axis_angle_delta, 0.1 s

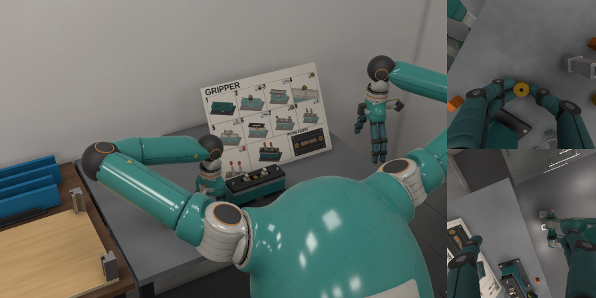R 336 -313 188, -1 0 -100, -98 18 1, 126, tips 0 -75 146, 12 74 147, -12 74 147. L 392 148 19, 0 -1 -100, 73 68 -1, 20, tips 0 21 146, 12 -17 147, -12 -16 147. Base. Camera -696 543 1060, 76 -30 -57, -37 -93 0

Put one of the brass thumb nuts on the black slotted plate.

right position: 0.0 0.0 0.0; index: 0.0 0.0 0.0
left position: 0.0 0.0 0.0; gripper: 0.2; thumb: 0.0 -1.3 -0.5; index: 0.0 0.9 -0.4; middle: 0.0 0.6 -0.3
base: 0.0 0.0 0.0
